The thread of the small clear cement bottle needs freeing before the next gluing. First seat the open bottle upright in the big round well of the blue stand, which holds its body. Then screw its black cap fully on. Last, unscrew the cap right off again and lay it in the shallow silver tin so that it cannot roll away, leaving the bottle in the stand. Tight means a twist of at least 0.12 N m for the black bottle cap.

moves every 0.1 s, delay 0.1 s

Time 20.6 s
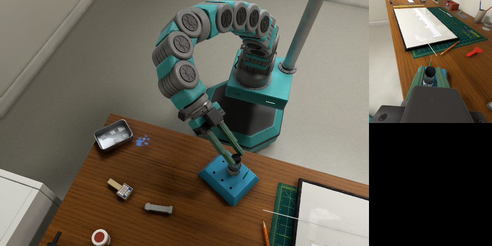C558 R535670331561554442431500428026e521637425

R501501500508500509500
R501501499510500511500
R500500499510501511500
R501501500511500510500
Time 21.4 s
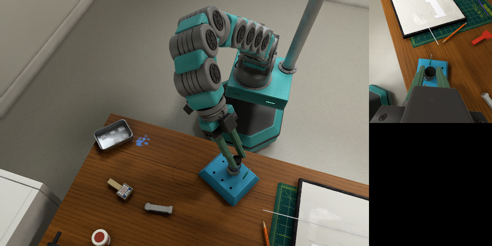C558 R535671331544579457431500428026e529635412

R499502501
hold
hold
R500502501
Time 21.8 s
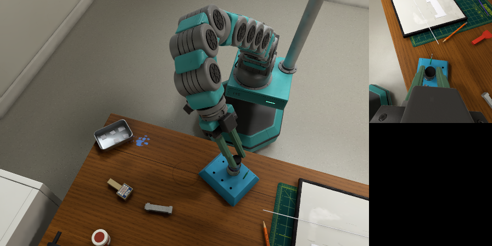C558 R535671331544579457430500428026e529635412

R501505500
R501507500501501500500
R500507499501507500500
R500508499501515500500
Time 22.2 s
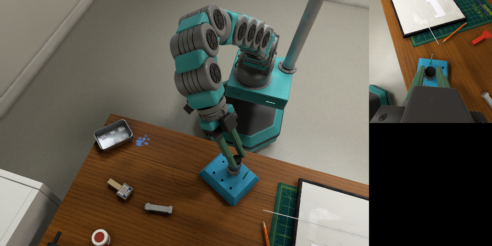C558 R535672331544579456430500429026e529635413

R500508499501524500500
R499508499501530500500
R499508499502536501500
R498508499502542500500
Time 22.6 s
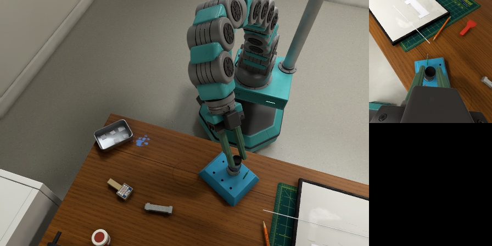C558 R535672331528578444411499455026e540625424

R497508500502544500500
R497508501502545499500
R496507501502545499500
R496507501502545499500
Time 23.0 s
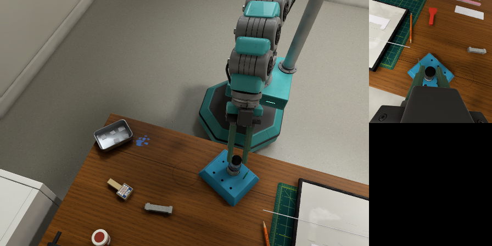C558 R534672331488578439402500518026e566620429

R496508501501545499500
R497509502501543499500
R497508502501536498500
R497508501501529498500e492513467
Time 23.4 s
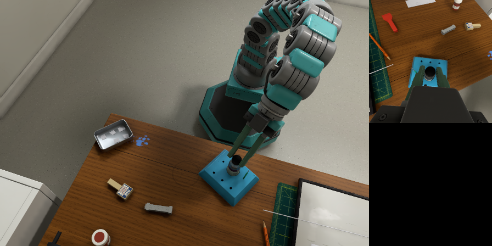C558 R534672331453578459434499575026e583628417

R497508500501524498500e491511467
R498508500501523499500e492517463
R498505500500516499500e492517472
R499501501500508499500e496510485
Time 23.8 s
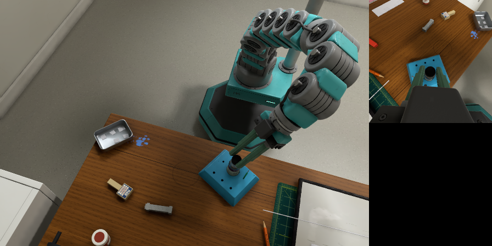C558 R533672332441579481469500595026e579636401

R499499501500502499510
R499499501500500500508
hold
hold
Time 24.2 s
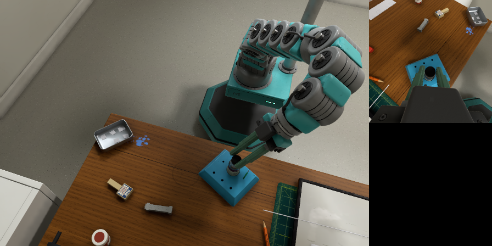C558 R533672332441579483473500596026e579636400

hold
hold
hold
hold
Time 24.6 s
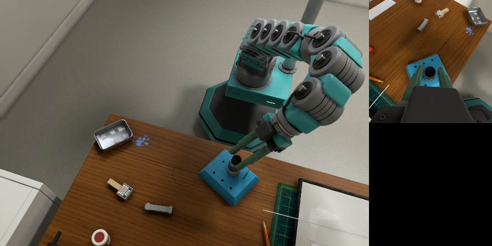C558 R533672332441579483473500596034e579636400

R500499500500492500500
R500499500500483499500
R501498502500477499500e506480534
R501500500500473499500
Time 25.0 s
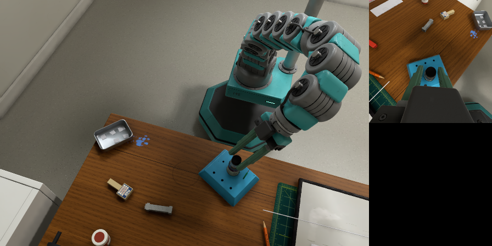C558 R533672331444579477461499592034e580632406

R499501500500470499500e501487531
R501500500500464499500
R500498500499458499500
R502499500500455499500
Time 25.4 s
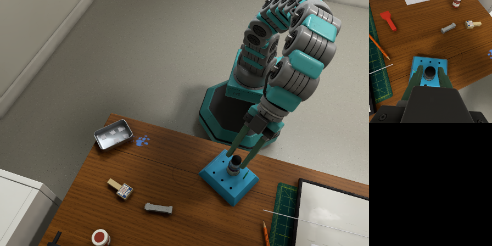C558 R534672331460580455424499565034e580624420

R502499500500453500500
R503500500500452500500
R502501501501452500500
R501500501500456500500
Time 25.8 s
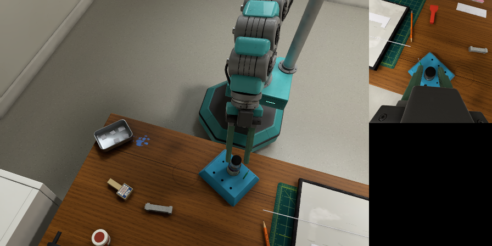C558 R535672331506580441400500490034e550621427

R500499502500462500500
R501499502500468500500e464522469
R501500502501474500467
R501500502500483500500
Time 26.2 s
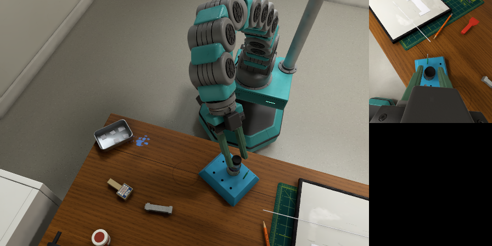C558 R535672331533581451417500444034e536628419

R502500501500492500500
hold
hold
hold
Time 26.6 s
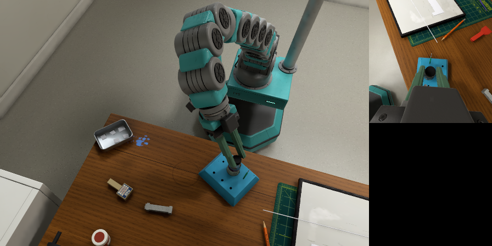C558 R535672331541581457427500431025e531633413

hold
R500502500
R501506500
R501508499500505500500
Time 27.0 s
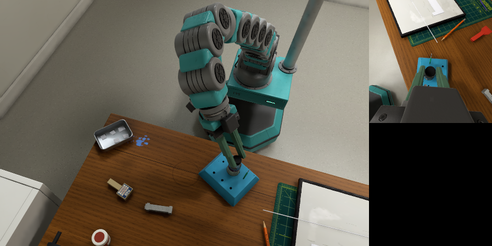C558 R535672331541581457427500431025e531633413

R500508499501512500500
R500508498502520500500
R499508498502528500500
R499508499502534501500e546480523
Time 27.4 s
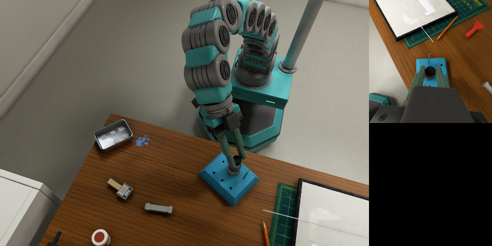C558 R535672331533580450417500445025e536628419

R498508500502540500500
R497508500501544499500
R497508500502545500500
R497508500502545500500
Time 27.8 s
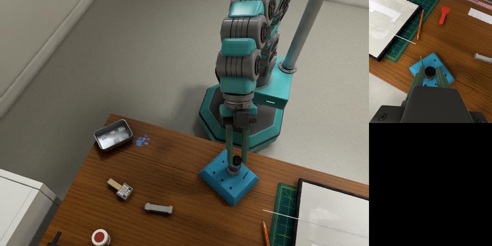C558 R534672331495580440400500508025e566620427

R497508500501545499500
R496508501501544499500
R497509501501542498500
R497508501501537498500e498520465
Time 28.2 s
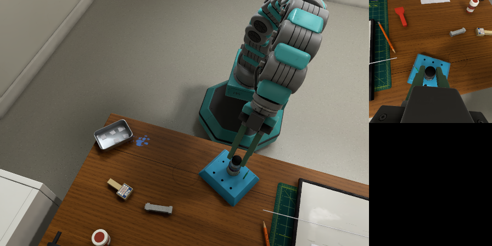C558 R534672331462580453422499562025e580625420

R497508500501530498500e490516467
R497508500501526499500e489519464
R497508501501522499500e489522465
R497507500500519499500e494520468
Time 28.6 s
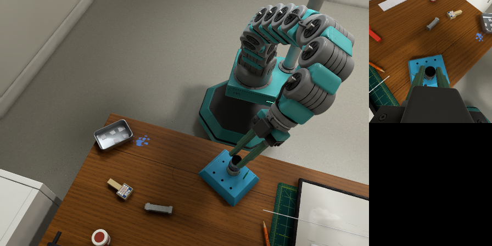C558 R533672332446580475459500591025e578633406

R498505500500514499500e502512476
R499501500e506502488
R500500501500502500510e506498497
R499499501500501500509e504498500
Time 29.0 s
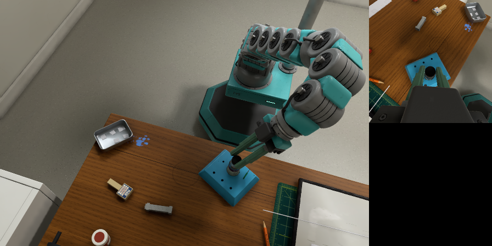C558 R533672332442581487477500597025e578638396

Re502498500
hold
hold
hold
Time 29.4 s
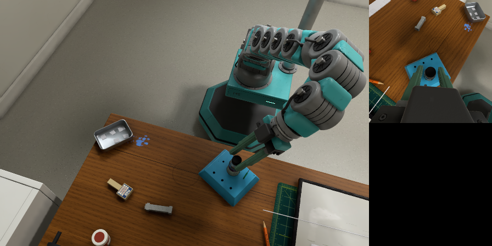C558 R533672331442581487478499598034e579637396

R500499501
hold
hold
R500499501500491500500e500490516
R500499500500483500500
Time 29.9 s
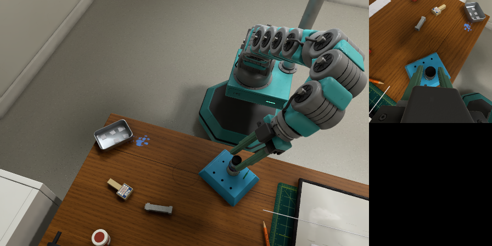C558 R533672331443581486476499597034e579637396

R499498501499478499500
R501500500499473499500
R501500501499468499500e500482538
R500499499499462499500
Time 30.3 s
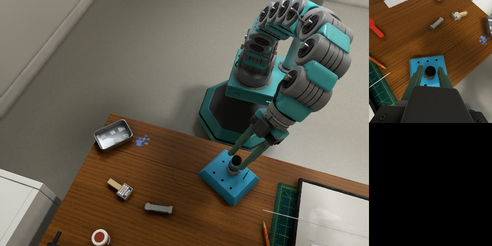C558 R534673331452581467443499582034e580627411

R498498500500456500500
R502499500500453500500
R503500500499452499500
R502500500499451499500
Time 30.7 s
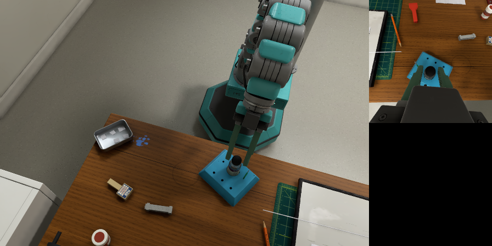C558 R535672331488581443402500520034e562619429

R502500501500450500500
R501500500500455501500
R500500501499462500500
R501499502500468500500e470520469
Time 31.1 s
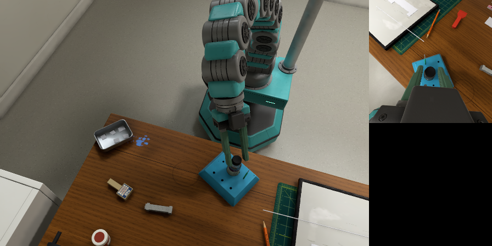C558 R535672331523581446408500460034e543624425

R501498502500473500500
R501500502500479500466
R501501501500490500500
hold
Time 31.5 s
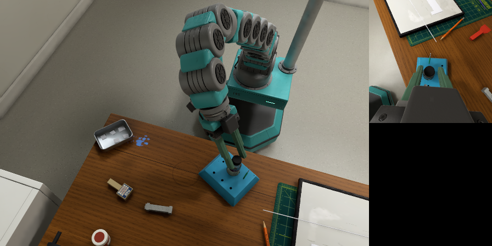C558 R535672331540581457427500431034e532634413

hold
R500500500
hold
hold
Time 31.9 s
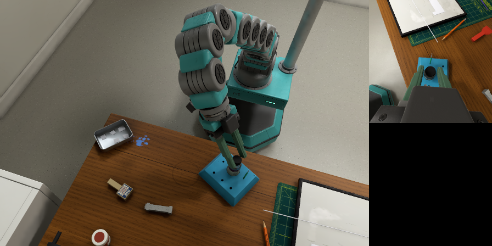C558 R536672331541581457427500431027e532634412

hold
R500501501
R500505500
R501507499500504500500
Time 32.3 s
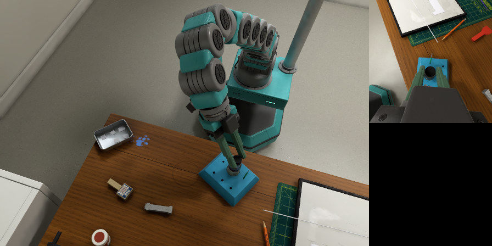C558 R536672331540581457427500431025e532634413

R500507499501511500500
R500507499501520500500
R499507499501527500500
R499507499501533501500
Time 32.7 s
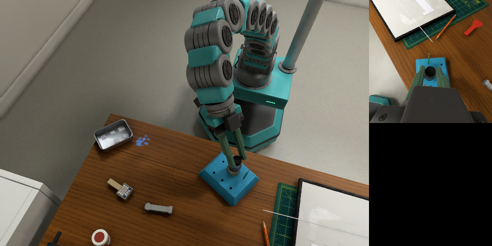C558 R535672331531580449414500448025e536629419

R498507499502540500500
R498507500502544500500
R497507500501545500500e563495498
R497507500501545500500e562505486
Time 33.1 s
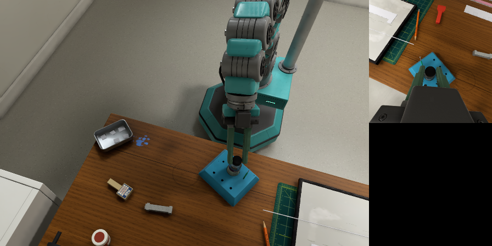C558 R535672330496580440400500506025e556620428

R496507501502545499500e552514477
R496507502501544499500
R497508502501543499500
R497508502501540499500
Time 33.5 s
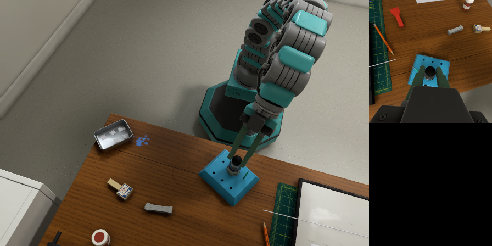C558 R534672331456580459431500573025e581627417

R497508501501533499500e495519463
R497507500500528498500e493514463
R498507500501524499500e493521463
R498506501500519499500e492523466
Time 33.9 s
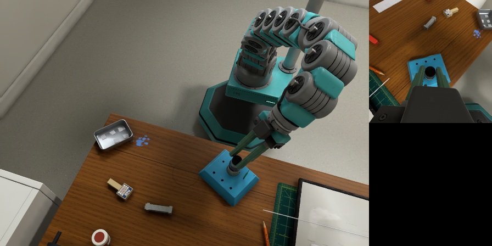C558 R533673332444581481468500595025e579634402

R498502501500511499500e497514479
R499499501500504499510
R500499501500501500509
hold
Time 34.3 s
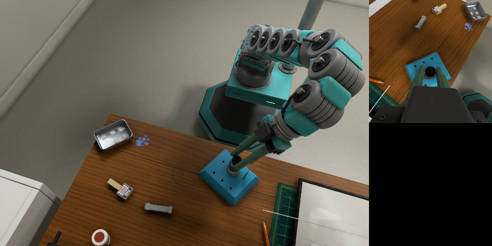C558 R533673331443581487477500597030e578638396

hold
hold
hold
hold
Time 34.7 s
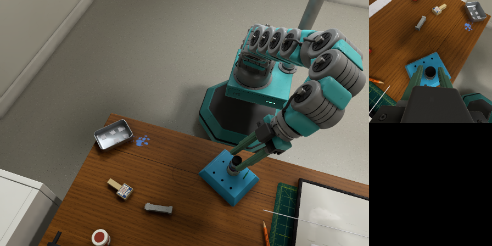C558 R533672331443581487477500597034e578638396

hold
R500499501500492500500
R500499500500484500500
R501497501500478499500
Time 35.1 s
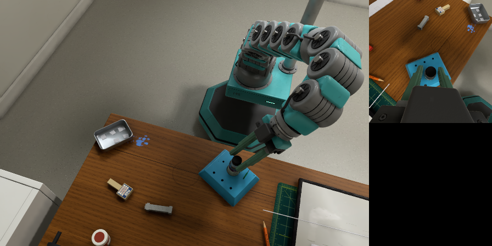C558 R533672331444581482470500595034e579635399

R501499500500473499500
R500499500499468500500
R501499500499461500500e488479541
R501498500499455499500
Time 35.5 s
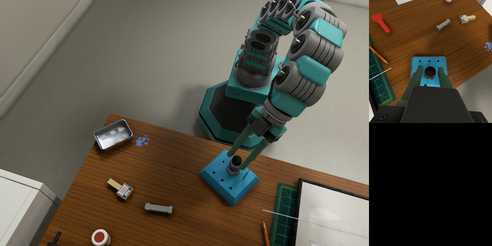C558 R534672331457581461432499573034e580625415

R501498500499451499500
R503501500500449499500
R502500500500450500500
R502500500499452500500
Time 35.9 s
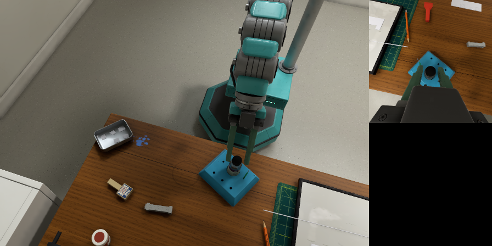C558 R535672331496582442400500508034e560619429

R501499500499457500500
R500499502499462500500
R501500502500469500500e474522468
R501498501500477500466
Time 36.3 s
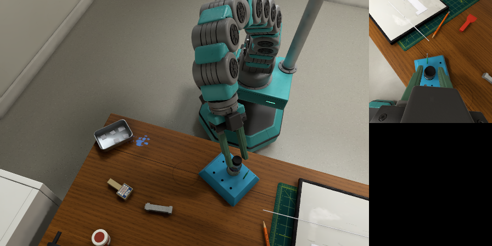C558 R535673331533581451417500444034e537630419

R501498501500487500500
hold
R501498502
hold
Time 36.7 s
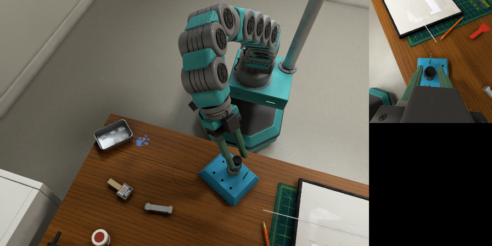C558 R536672331538581455424500435034e534633414

hold
hold
hold
R500500500
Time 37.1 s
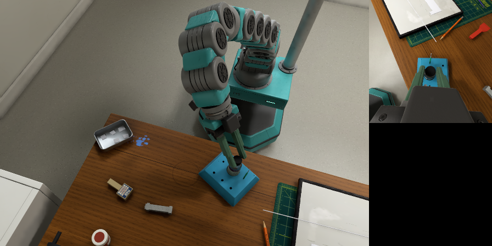C558 R536672331538581455424500435026e534633414

R500504500
R501507500500501500500
R500508499500507500500
R500508498501514501500
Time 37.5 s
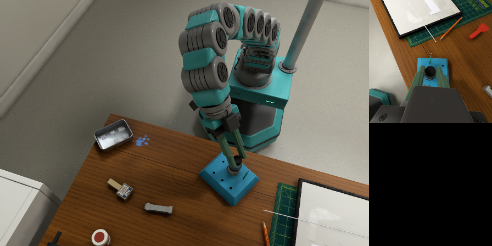C558 R536672331537580453421500439026e535631416

R500508498501522501500
R499508499501529501500
R498508499501534501500
R498508499502537500500
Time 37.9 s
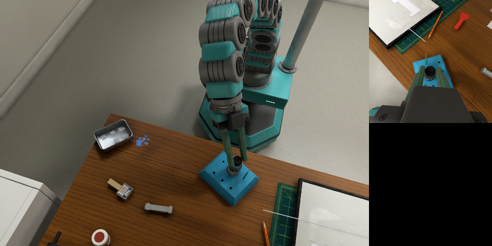C558 R535672331519580443405500469026e542625425

R498508500502536500500
R498508500502531500500
R498508500502525499500
R498507500502519499500
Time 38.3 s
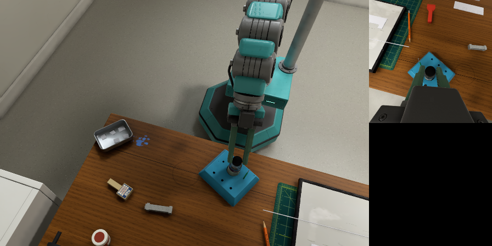C558 R535672330489580441402500518026e560619429

R499504501502511500500
R499500501
R499499502
hold
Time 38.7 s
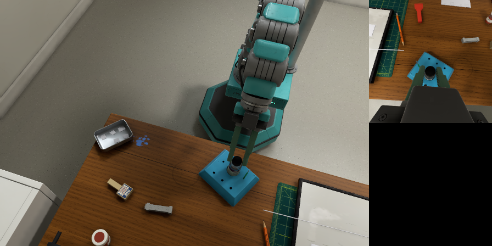C558 R534672330482581444405500531026e567619427

hold
hold
hold
R497496504495500496500
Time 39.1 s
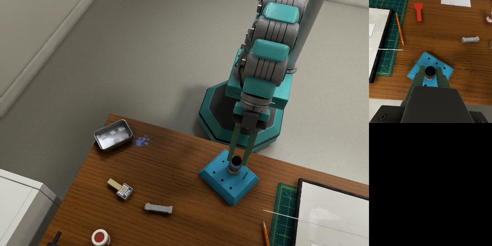C558 R534672331482581444405500531026e567619428

R493493508490500492500
R492492510487500490500e482497529
R493494509487500490500
R493497508489500491500
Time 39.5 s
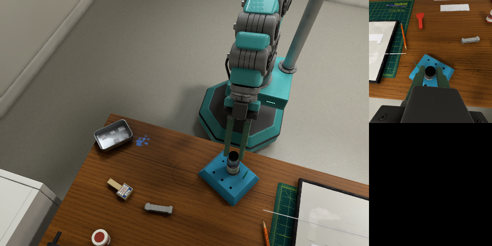C558 R532670334491573433406516530026e562618436

R495496507491500493500
R497498505494500496500
R499499503497500498500
R500503501
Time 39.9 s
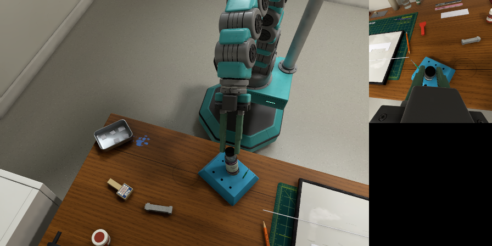C558 R530669336497565424408527527026e554618445

R500505500
R499505500
R499505500500501499500
R499506500502506498500
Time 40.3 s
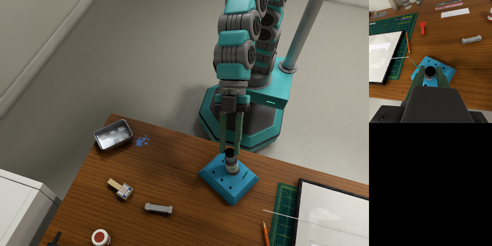C558 R530671336498564424408529527026e553619446

R499506500504513496500
R498505500505519495500
R498505500506523494500
R498506500507525492500
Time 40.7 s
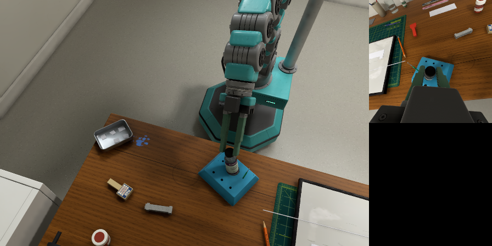C558 R530671336485568428418532548026e562618443

R498506500507527492500
R498506500507527492500
R498506500507527491500
R498507500506527492500
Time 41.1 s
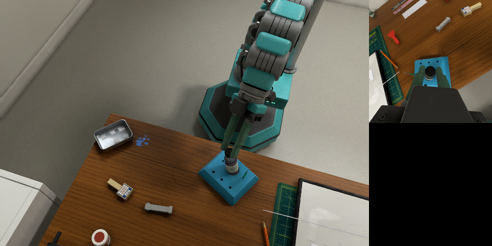C558 R529671336468577445447534578026e577620431

R498507501506525493500
R498507501505521493500
R498506501504517493500
R499503501503511496500
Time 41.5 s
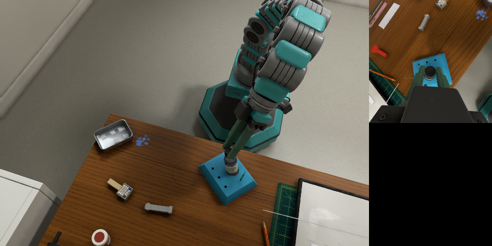C558 R529671336460584463482532593026e576625418

R499499502
R500497502502502499500
R501495501503501500500
R503496498506500504500
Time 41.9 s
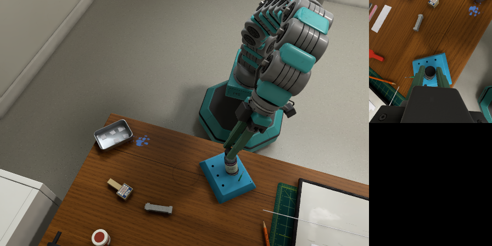C558 R529671337459586468486529595026e573626415

R504498495509499507500
R504501494509499507500e491521472
R503501496507500505500e495518475
R503498497505501505500e505512479
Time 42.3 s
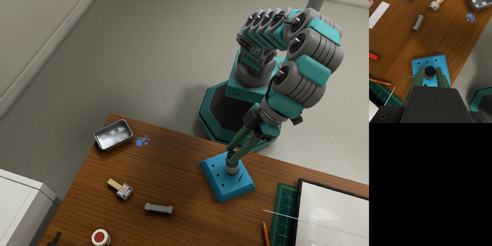C558 R531670334451585478483515597026e570634405

R502501497506501505500
R505502497506500506500
R505504497506500506500
R503504497506500505510
